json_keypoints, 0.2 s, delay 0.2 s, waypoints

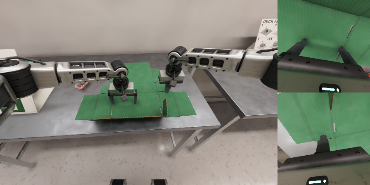R 523 -155 47, 4 1 -100, -4 100 1, 0. L 469 78 15, 2 0 -100, -3 100 0, 109. Base. Head 0 48. Camera 116 0 478, 67 0 -74, 0 -100 0
{"right": {"points": [518.1, -155.9, 166.8, 523.1, -165.0, 46.8, 522.3, -145.0, 46.9]}, "left": {"points": [466.9, 78.0, 134.8, 467.0, 142.9, 15.0, 470.5, 13.6, 14.7]}, "base": [0.0, 0.0, 0.000], "head": [-0.001, 0.839]}

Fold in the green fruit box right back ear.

{"right": {"points": [570.7, -206.9, 149.5, 571.9, -218.9, 29.7, 571.2, -198.8, 29.4]}, "left": {"points": [463.3, 77.1, 116.8, 462.3, 145.4, -1.4, 464.6, 15.5, -4.9]}, "base": [-0.6, 0.1, 0.001], "head": [-0.001, 0.834]}
